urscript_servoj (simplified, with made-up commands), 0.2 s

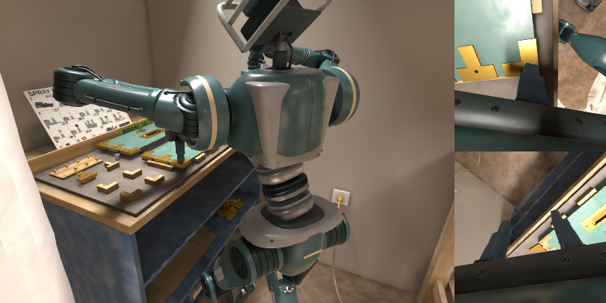R joints 107 41 -80 117 -69 103 -101, 358 -140 228, 0 0 -100, 0 100 0, 60. L joints 112 57 -118 139 -90 75 4, 303 199 66, 2 0 -100, -96 -27 -2, 0. Torso joints 374. Base. Camera -559 439 461, 83 -41 -39, -44 -90 -1
right: servoj([1.8620, 0.7232, -1.3955, 2.0352, -1.2011, 1.7976, -1.7711])
right: rq_move(115)
left: servoj([1.9603, 0.9998, -2.0589, 2.4217, -1.5644, 1.3113, 0.0777])
left: rq_move(255)
set_torso([0.374])
set_base([0.000, 0.000, 0.0000])

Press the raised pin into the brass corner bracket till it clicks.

right: servoj([1.8637, 0.7183, -1.3955, 2.0287, -1.1996, 1.8002, -1.7719])
left: servoj([1.9481, 0.9993, -2.0701, 2.4190, -1.5737, 1.3082, 0.0767])
set_torso([0.373])
set_base([0.000, 0.000, -0.0002])
